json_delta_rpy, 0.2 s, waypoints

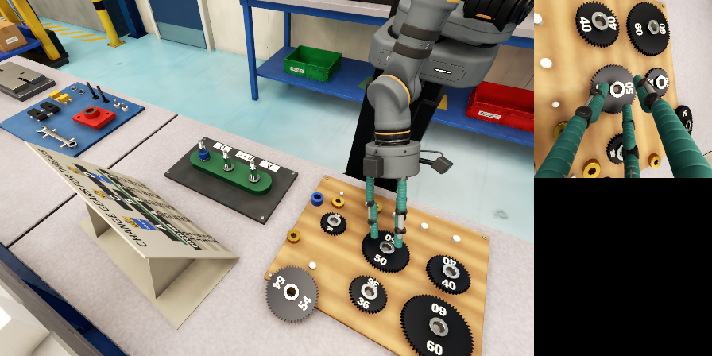R 560 162 896, 41 37 -83, 62 56 55, 48. Base. Camera 947 140 1436, -52 -41 -75, -58 81 -5

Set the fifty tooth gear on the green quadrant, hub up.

{"arm": {"position": {"x": 5.2, "y": 4.4, "z": -11.5}, "rotation": {"roll": 0.4, "pitch": 0.3, "yaw": -0.5}}, "base": {"forward": -0.1, "left": 0.9, "turn_left": 0.0}}
